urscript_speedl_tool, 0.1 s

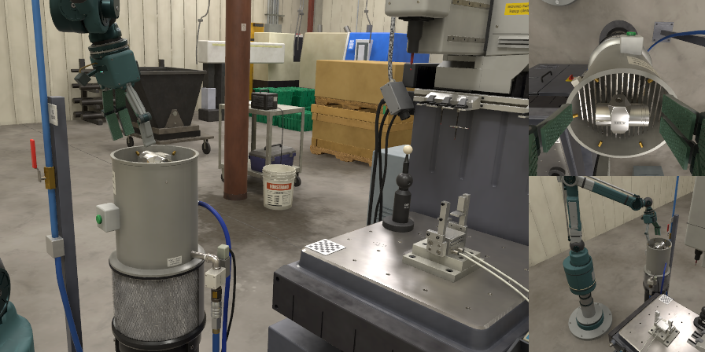R -316 228 1211, 20 97 17, -66 0 75, 130. Camera 519, 1 26 97, 100 -3 0

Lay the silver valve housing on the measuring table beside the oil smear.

speedl(in_tool([-0.131, 0.033, 0.035, 0.00, 0.00, 0.00]), a=5)
rq_move(53)
